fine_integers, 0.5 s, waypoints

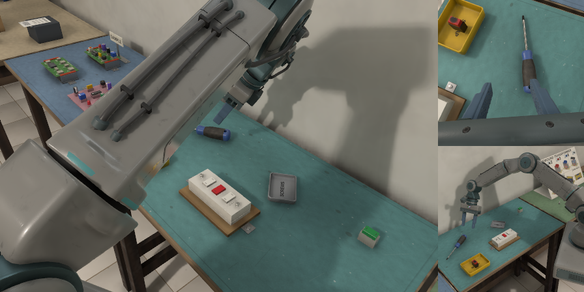R 705 28 116, 1 51 -86, 100 -1 1, 55. Base. Camera -13 -214 589, 75 26 -61, 34 -94 2
70483,2755,11574,-19360,-19118,-5345,5496,0,0,0

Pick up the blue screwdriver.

74941,3975,10282,-19047,-19195,-5559,5496,-1,0,3
